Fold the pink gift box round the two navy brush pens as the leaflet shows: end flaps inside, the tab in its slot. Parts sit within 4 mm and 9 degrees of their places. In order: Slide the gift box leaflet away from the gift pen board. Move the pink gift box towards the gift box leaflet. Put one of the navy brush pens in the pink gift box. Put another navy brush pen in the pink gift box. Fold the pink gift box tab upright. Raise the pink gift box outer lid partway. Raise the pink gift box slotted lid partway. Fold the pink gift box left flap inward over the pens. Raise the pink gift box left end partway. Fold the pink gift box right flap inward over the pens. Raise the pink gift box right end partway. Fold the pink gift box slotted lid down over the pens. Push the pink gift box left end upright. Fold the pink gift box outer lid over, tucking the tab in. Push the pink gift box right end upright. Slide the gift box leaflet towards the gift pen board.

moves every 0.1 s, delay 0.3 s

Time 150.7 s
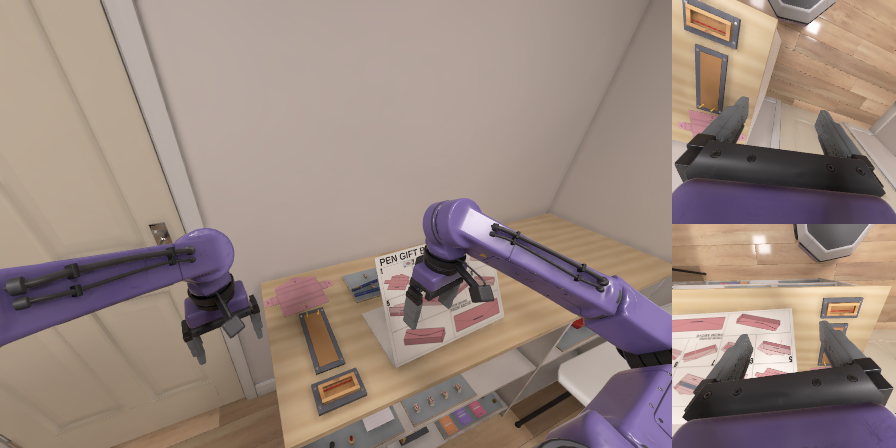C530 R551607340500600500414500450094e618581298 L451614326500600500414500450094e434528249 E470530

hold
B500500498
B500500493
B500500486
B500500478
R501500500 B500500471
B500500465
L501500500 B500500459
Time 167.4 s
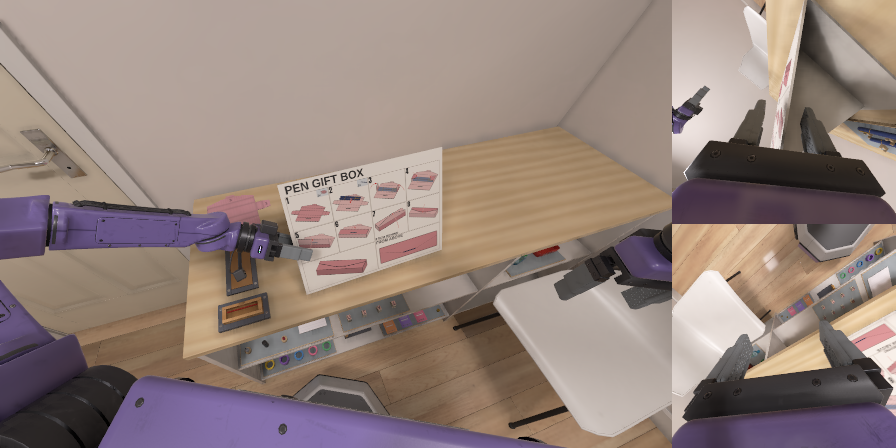C552 R608599290500600500401500514094e636573216 L485631332590543506471550581050e386554287 E508552

L500500500500500500460
L500500500500500500460
L500500500500500500461
hold
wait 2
L504499502
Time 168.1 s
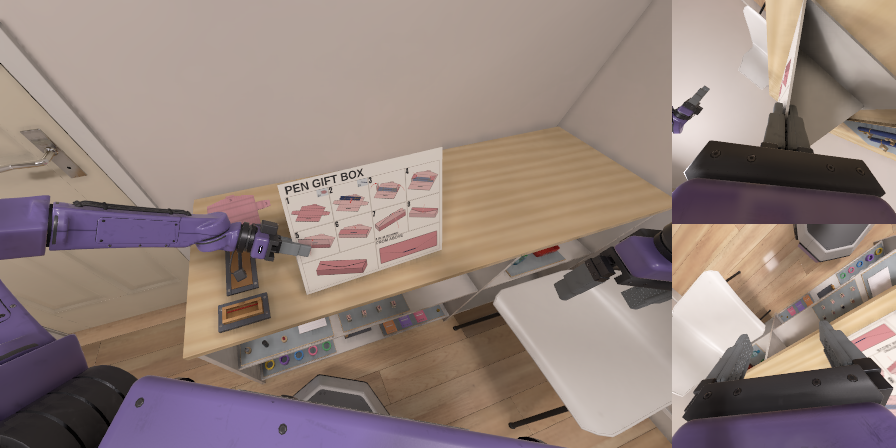C552 R608599290500600500401500514094e636573216 L485631332590543506471550581007e386554287 E508552

L510498504
L520497509
L532498513
L546498518500501500500
L559499523
L568499526
L573499528500501500500e558508543
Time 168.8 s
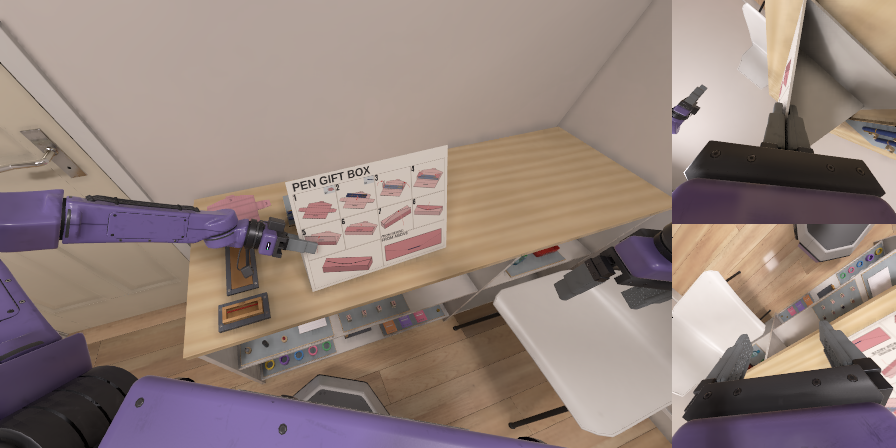C552 R608599290500600500401500514094e636573216 L491630334590543506470550581007e389554291 E508552

L575499528e564507539
L576499529500502500500
L577499529
L577499529
L575499529500501500500
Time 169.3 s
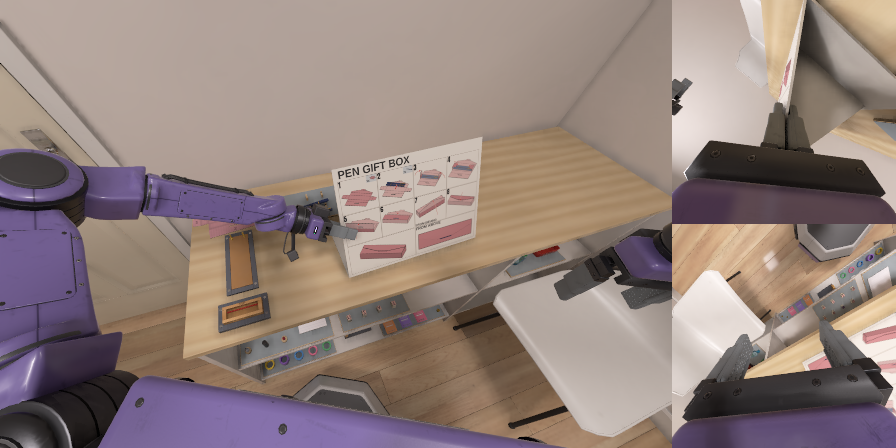C552 R608599290500600500401500514094e636573216 L517631345590543505472550582007e409558308 E508552

L572499528
L566499525
L557499521
L543500516
L529501512501500500500
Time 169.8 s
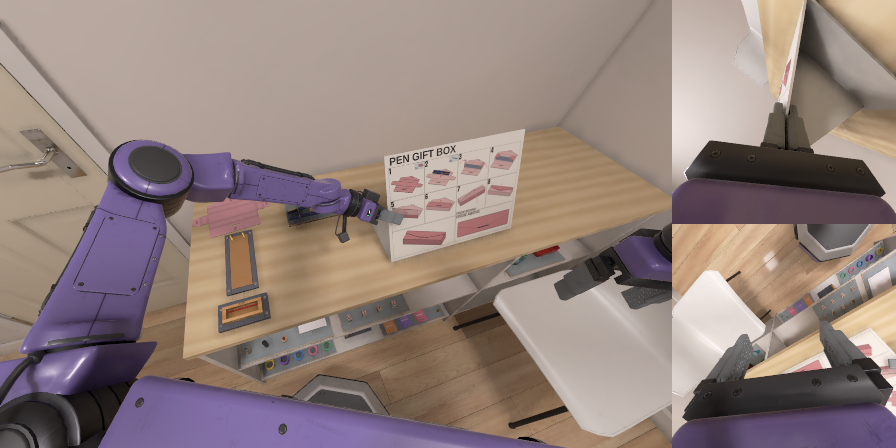C552 R608599290500600500401500514094e636573216 L548631357590544502474550582007e439562317 E508552

L516502507
L507501504
hold
hold
hold
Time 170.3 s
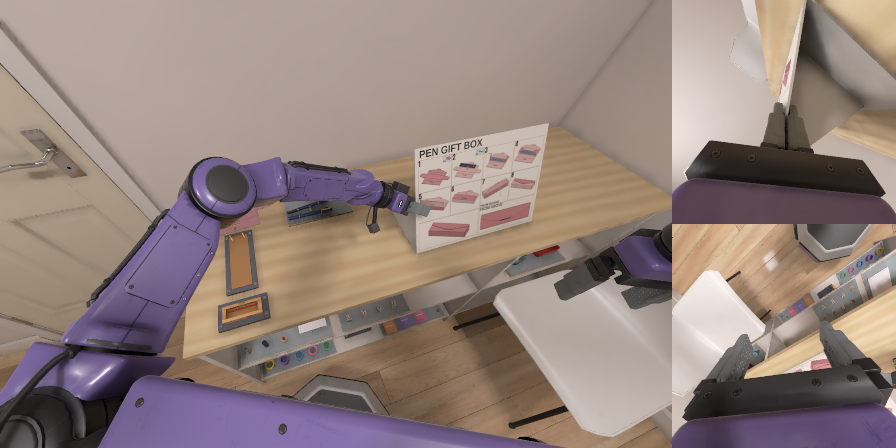C552 R608599290500600500401500514094e636573216 L566631364590543502474550583007e458568316 E508552

L500500500500500500540
L500500500500500500540
L500500500500500500540
L500500500500500500516
hold
hold
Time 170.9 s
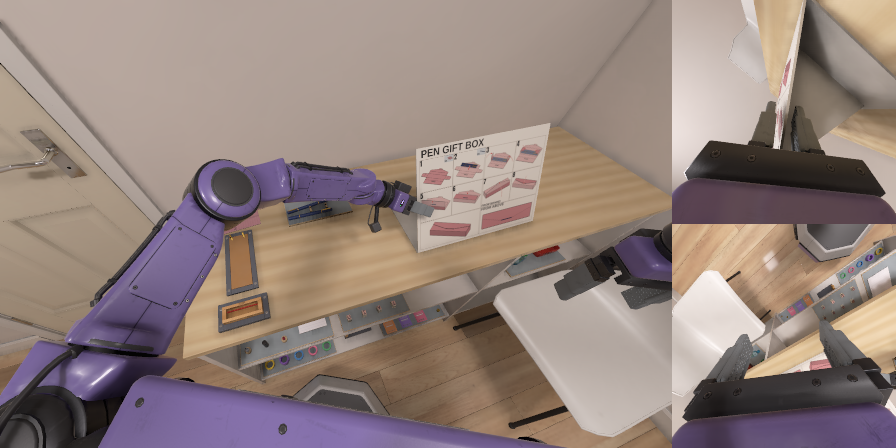C552 R608599290500600500401500514094e636573216 L566631364590543502474550583040e459568316 E508552

L498500499
L490500497
L478500494
L463500490
L451500487
L438500488499501503500e449475499
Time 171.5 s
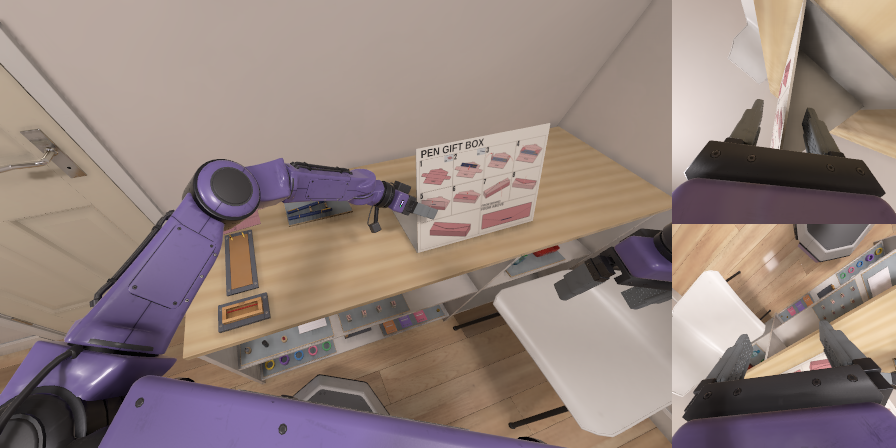C552 R608599290500600500401500514094e636573216 L566631364590543502474550583056e458568316 E508552

L428501492498502507500
L421502499498503511500
L417505504497504514500
L415506507497504516500
L414506509497505518500
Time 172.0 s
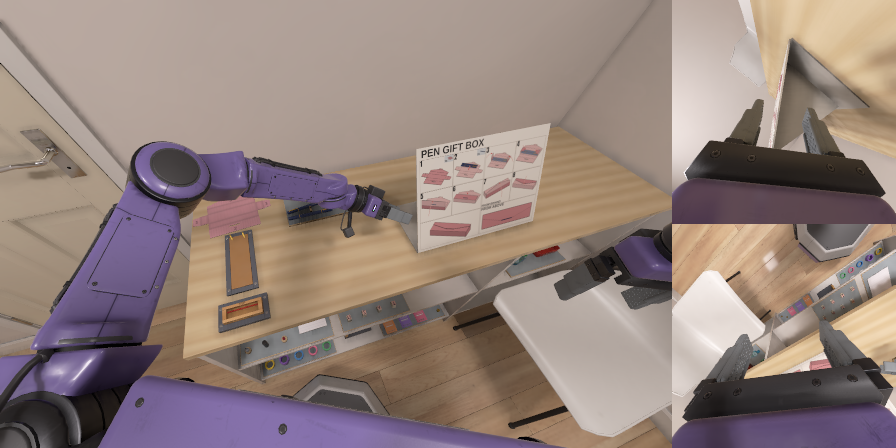C552 R608599290500600500401500514094e636573216 L546632360589546502473550583056e440561317 E508552

L414506509498505520500
L413506510498506521500e494473487
L413506510499505522500
L412505511500506523500
L412505511501506523500
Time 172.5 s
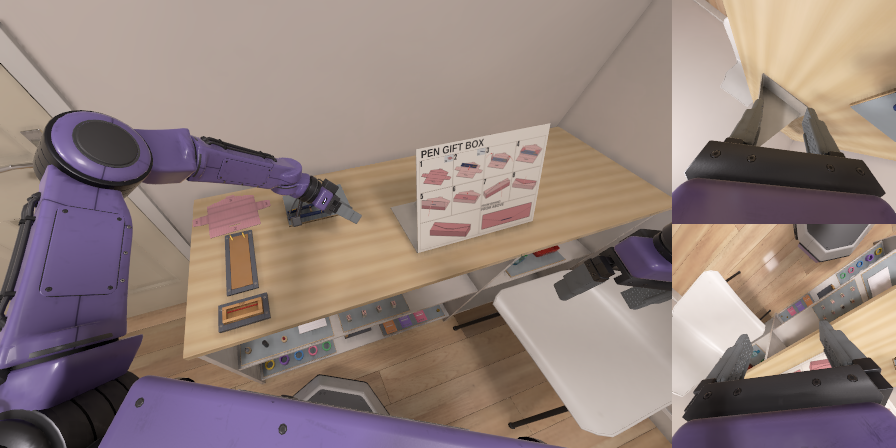C552 R608600290500600500401500514094e636573216 L511634362577564496467546583056e429548312 E508552

L411505511501506524500
L411504511502505524500
L411504511503505523500
L411503512504505523500e501493496
L411503512504505522500e501496498
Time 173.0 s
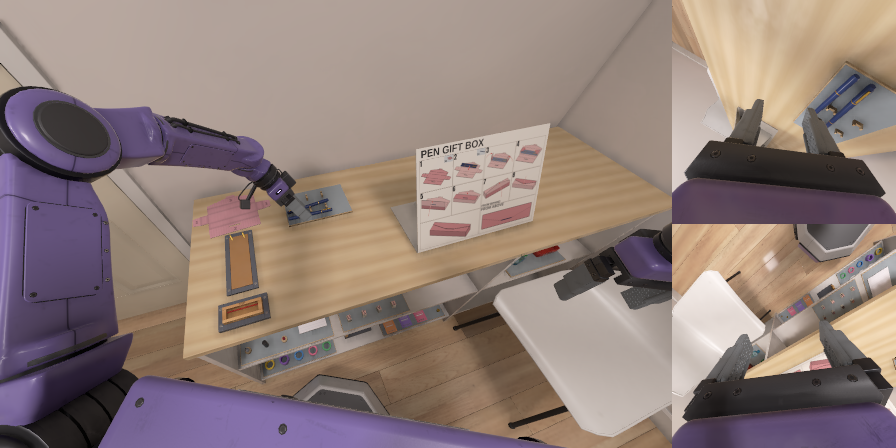C552 R608600290500600500401500514094e636573216 L476636366554584491461534586056e426540307 E508552

L411502513505505521500
L412502513505505520500
L412502513506504519500
L412503512505504517500
L414504512505503514500
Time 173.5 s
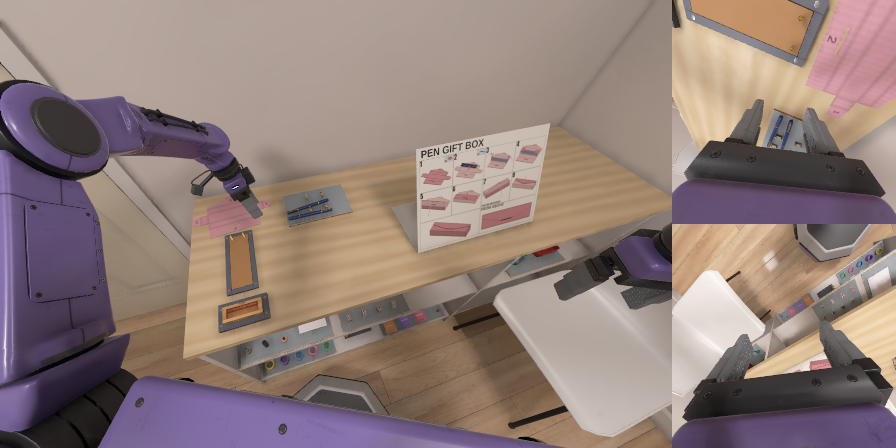C552 R608600290500600500401500514094e636573216 L440638371525596493459518590056e425537306 E508552

L418507511504503511500
L433517509503502508500
L451527507
L472533504
L487531502
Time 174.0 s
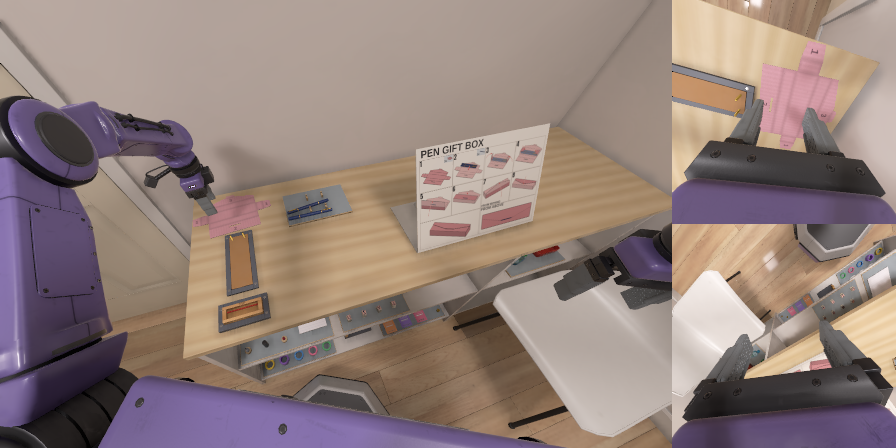C552 R608600290500600500401500514094e636573216 L405639376504600498462503593056e419542306 E508552

L495521501
hold
hold
hold
hold
